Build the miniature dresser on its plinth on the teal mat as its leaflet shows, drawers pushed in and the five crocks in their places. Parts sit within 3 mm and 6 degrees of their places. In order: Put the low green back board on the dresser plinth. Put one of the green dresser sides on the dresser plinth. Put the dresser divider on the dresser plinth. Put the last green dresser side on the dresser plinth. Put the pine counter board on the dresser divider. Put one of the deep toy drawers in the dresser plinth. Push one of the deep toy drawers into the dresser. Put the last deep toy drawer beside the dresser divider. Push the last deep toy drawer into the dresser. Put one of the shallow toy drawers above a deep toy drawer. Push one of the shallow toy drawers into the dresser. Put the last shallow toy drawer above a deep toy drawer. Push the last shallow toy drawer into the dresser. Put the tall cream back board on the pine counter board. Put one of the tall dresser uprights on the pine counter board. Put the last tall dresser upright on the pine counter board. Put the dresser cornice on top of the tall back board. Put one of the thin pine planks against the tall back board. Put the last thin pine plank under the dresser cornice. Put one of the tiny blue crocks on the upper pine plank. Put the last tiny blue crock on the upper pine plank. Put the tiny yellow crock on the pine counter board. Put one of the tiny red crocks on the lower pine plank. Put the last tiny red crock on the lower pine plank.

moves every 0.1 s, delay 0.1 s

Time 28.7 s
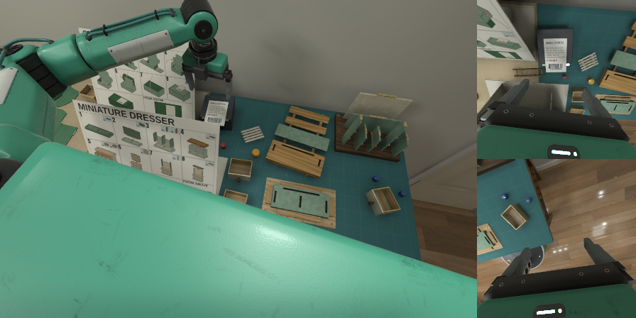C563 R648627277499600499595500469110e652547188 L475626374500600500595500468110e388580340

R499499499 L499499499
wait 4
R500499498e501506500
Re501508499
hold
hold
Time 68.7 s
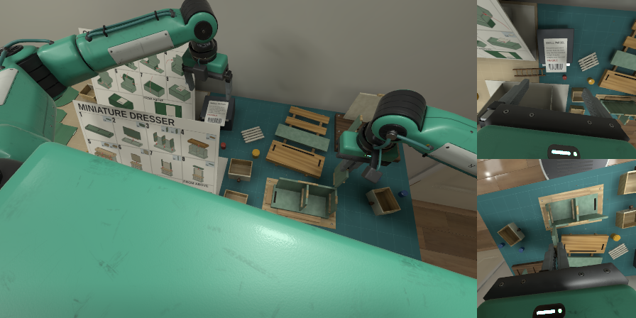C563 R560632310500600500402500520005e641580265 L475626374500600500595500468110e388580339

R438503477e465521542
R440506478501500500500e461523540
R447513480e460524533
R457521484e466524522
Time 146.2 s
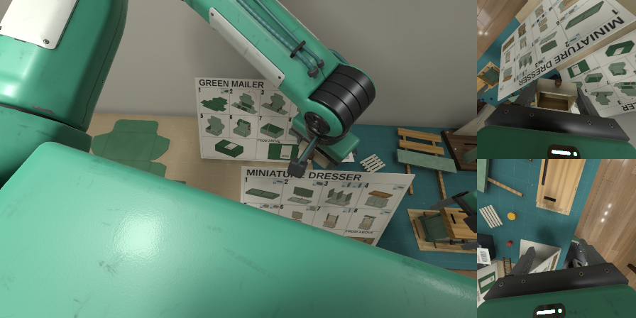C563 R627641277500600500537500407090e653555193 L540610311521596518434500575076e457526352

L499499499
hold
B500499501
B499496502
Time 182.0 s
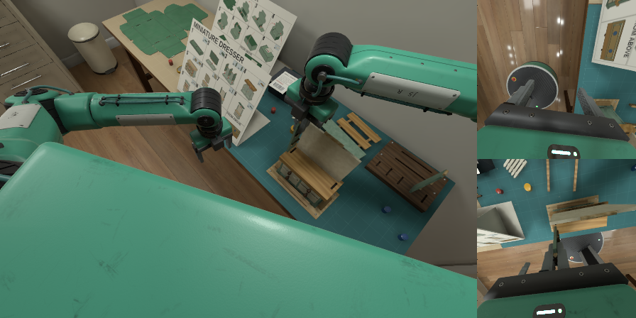C563 R537623337500600500566500425005e620562296 L478655337500600500585500553090e385598329

hold
R505504503
R510510507
R511513508
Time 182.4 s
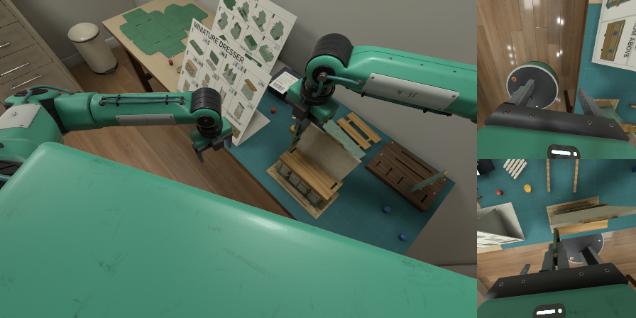C563 R539626339500600500566500425005e621563295 L478655337500600500585500553090e385598329

R509514506
R505510503
hold
L500499499
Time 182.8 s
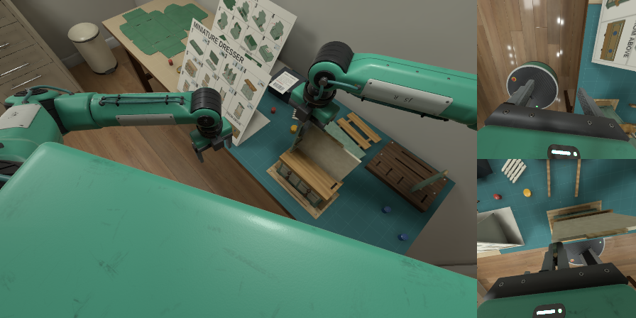C563 R541630341500600500566500425005e621565294 L478655337500600500585500553090e385598329

hold
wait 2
R500500499500500499500
R500501500
R500501499
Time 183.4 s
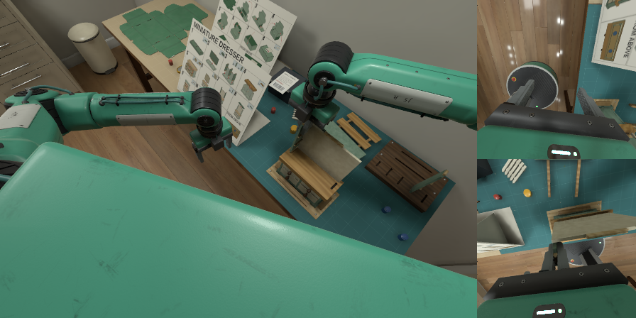C563 R541630341501600500566499425005e621565295 L478655337500600500585500553090e385598329

R501502499
R501504499
R501504499
R500504498
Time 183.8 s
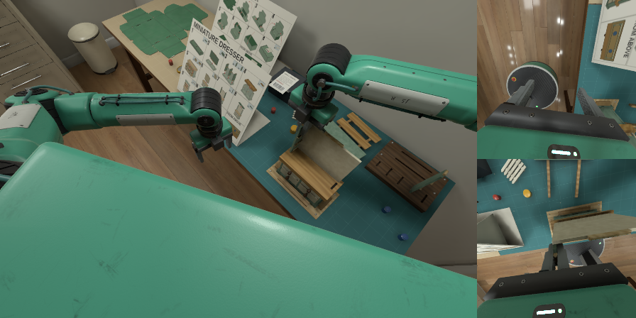C563 R541632341501600500566499425005e621566294 L478655337500600500585500553090e385598329

R500504498
R500504499
R500503499
hold
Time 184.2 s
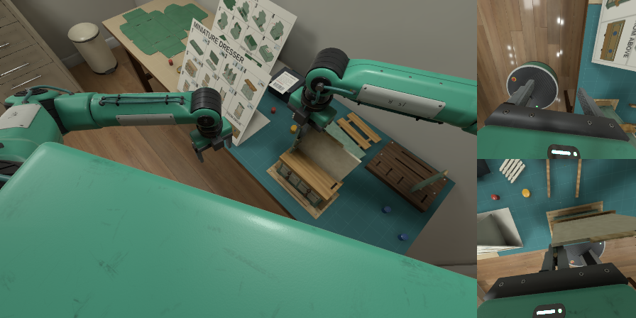C563 R541634341501600500566499425005e621567295 L478655337500600500585500553090e385598329

hold
R500499499
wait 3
R501500499500500500521
hold
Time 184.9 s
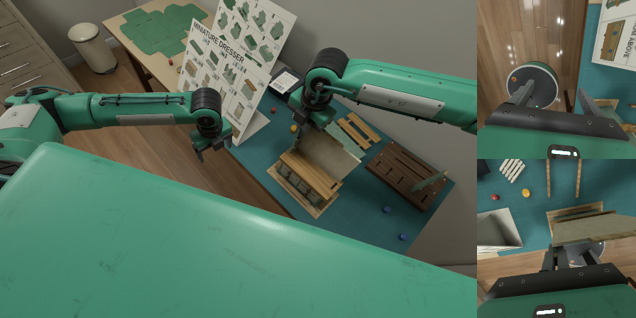C563 R541634341501600500566499425005e620567295 L478655337500600500585500553090e385598329

hold
R500499499
R500496498
R500485498
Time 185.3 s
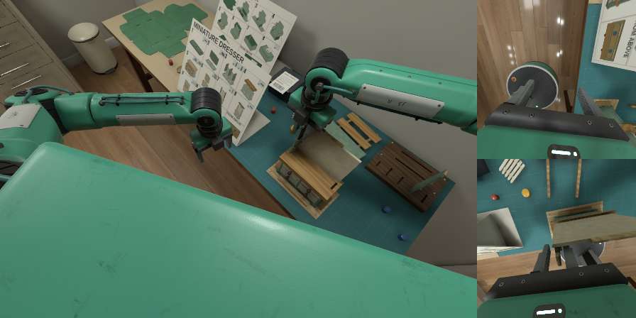C563 R541633341501600499566499425026e620567295 L478655337500600500585500553090e385597329

R501473498
R502465498
R506465497500502500500
R516475495500508500500
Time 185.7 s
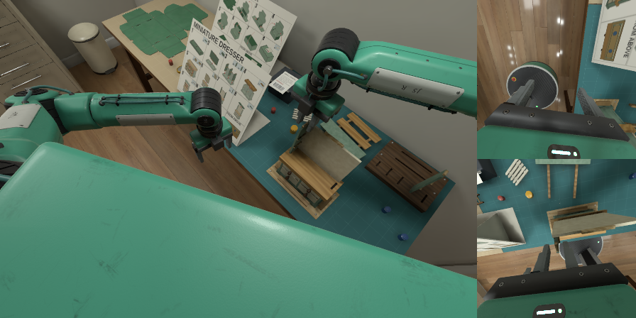C563 R542620341501600500565499424026e622560294 L478655337500600500585500553090e385598329

R529488492500517500500
R543498489500528500500
R552504487500535500500
R553507486500538500500
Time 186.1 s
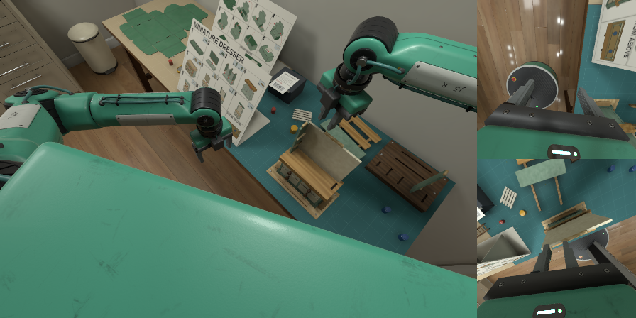C563 R560618337501600499532499405026e634559282 L478655337500600500585500553090e385597329

R550506487500539500500
R547505488500540500500e524500464
R544505489501540500500
R543505489501540500500
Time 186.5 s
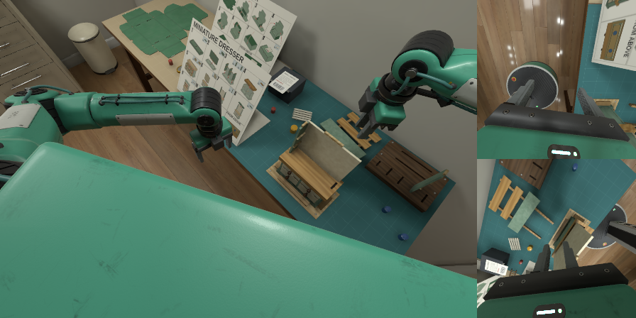C563 R581620332500600500471500404026e645559265 L477655337500600500585500553090e384597329

R542504489500540500500
R541504489500540500500
R541504490500540500500
R541505490500540500500e509499473
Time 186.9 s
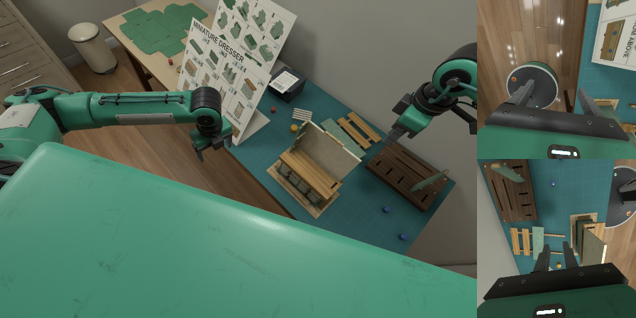C563 R599622328500600500421500439026e651561251 L477654337500600500585500553090e384597329

R541505489500540500500e508498473
R542504489501540500500e507499473
R543505489501539500500e506500474
R544505489500539500500e505499476
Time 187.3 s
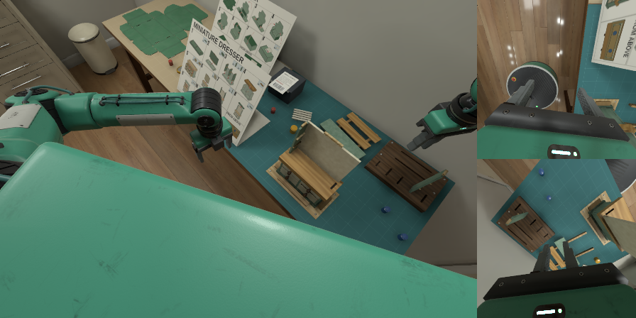C563 R618626324499600500400499496026e655560238 L477655337500600500585500553090e384598329

R543505489500539500500
R540506490500538499500
R535506491500534499500
R525505493500525500500
